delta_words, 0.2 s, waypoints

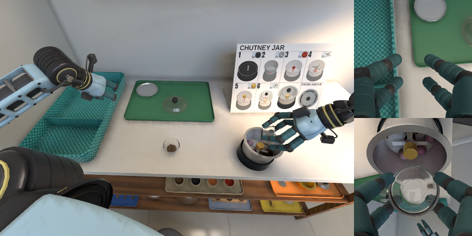R 294 402 290, -56 80 21, -37 -1 -93, 50, tips 19 -32 131, 19 35 131, -19 26 130, -19 -25 130. L -258 369 452, 8 82 57, 99 0 -13, 29, tips 19 22 131, 19 -23 131, -19 -22 131, -19 22 131. Base. Head 32 48. Camera 544, 0 74 67, 100 0 0

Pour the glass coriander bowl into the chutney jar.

R left 9 up 9 away 5 tipnear 9 tipright 24 close 15t500516496i501476494m501489497r501506498 L right 0 tipaway 0 close 1i500500500m500500500r500499500 B500500500 E499500
